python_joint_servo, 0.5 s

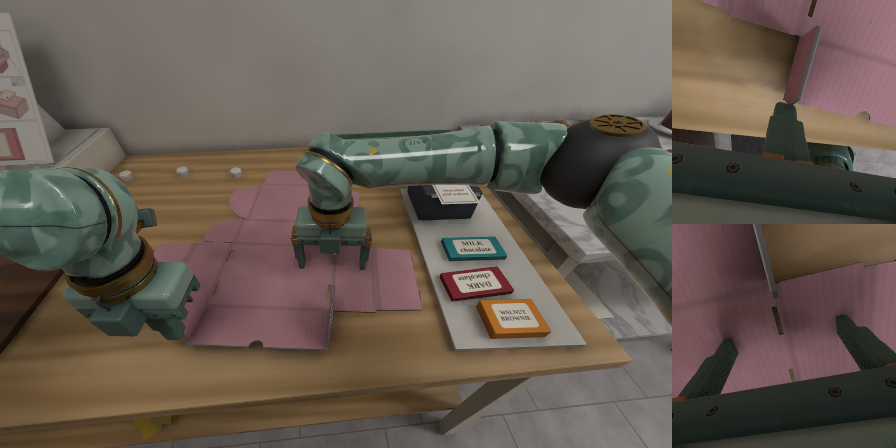R joints 109 18 -101 92 -117 96 -126, 540 -55 815, 1 0 -100, -18 -98 0, 104. L joints 132 47 -117 131 124 -87 95, 420 181 862, -1 0 -100, -15 -99 0, 0. Torso joints 181. Base. Head -8 44. Camera 224 -18 1219, 72 -10 -69, -14 -99 0
right.servo_j([1.911, 0.319, -1.757, 1.605, -2.048, 1.683, -2.196])
right.gripper.move(0.104)
left.servo_j([2.298, 0.818, -2.035, 2.279, 2.172, -1.522, 1.658])
left.gripper.move(0.000)
torso.move(0.181)
base.move(0.000, 0.000, 0.000)
head.move(-0.144, 0.761)

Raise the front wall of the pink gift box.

right.servo_j([1.916, 0.329, -1.804, 1.739, -2.210, 1.624, -2.029])
right.gripper.move(0.105)
left.servo_j([2.287, 0.683, -2.000, 1.950, 2.400, -1.632, 1.479])
torso.move(0.180)
